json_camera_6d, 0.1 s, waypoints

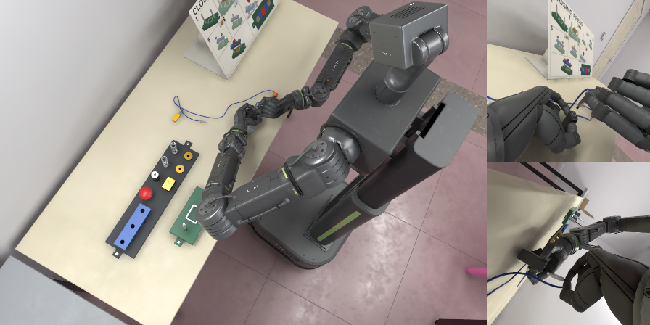R 47 -195 1356, -92 -33 19, -38 82 -43, 0, tips 15 33 91, 16 44 92, 6 37 53, -8 36 47, -18 35 43. L 48 -173 1415, 75 -27 60, 53 79 -30, 7, tips 15 -25 91, 16 -51 93, 5 -38 52, -9 -36 47, -18 -35 43. Base. Camera 1292, 8 -35 -94
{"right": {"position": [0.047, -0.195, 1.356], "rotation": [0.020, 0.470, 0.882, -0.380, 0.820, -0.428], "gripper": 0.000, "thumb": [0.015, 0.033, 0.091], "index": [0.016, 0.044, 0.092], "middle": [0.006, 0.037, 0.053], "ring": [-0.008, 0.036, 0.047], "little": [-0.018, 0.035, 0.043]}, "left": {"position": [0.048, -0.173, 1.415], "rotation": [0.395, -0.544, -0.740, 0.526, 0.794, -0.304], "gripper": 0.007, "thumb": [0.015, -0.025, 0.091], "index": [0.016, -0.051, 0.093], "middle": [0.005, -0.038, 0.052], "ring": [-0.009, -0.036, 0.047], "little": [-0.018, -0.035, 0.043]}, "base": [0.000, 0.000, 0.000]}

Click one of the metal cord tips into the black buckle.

{"right": {"position": [0.046, -0.196, 1.355], "rotation": [0.023, 0.471, 0.882, -0.380, 0.820, -0.428], "gripper": 0.000, "thumb": [0.015, 0.040, 0.087], "index": [0.017, 0.037, 0.088], "middle": [0.006, 0.037, 0.053], "ring": [-0.009, 0.036, 0.047], "little": [-0.018, 0.035, 0.043]}, "left": {"position": [0.049, -0.175, 1.417], "rotation": [0.395, -0.545, -0.739, 0.527, 0.794, -0.304], "gripper": 0.000, "thumb": [0.016, -0.035, 0.087], "index": [0.017, -0.040, 0.087], "middle": [0.005, -0.037, 0.053], "ring": [-0.009, -0.036, 0.046], "little": [-0.018, -0.035, 0.043]}, "base": [0.000, 0.000, 0.000]}
